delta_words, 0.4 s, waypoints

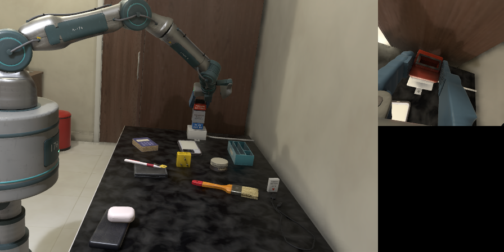R 110 326 1579, 4 67 74, 99 -11 5, 57. Base. Camera 1309, 3 27 96, 99 -10 0

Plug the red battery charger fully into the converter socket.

R left 2 down 14 away 2 tipnear 1 tipright 1 close 10 B500500500
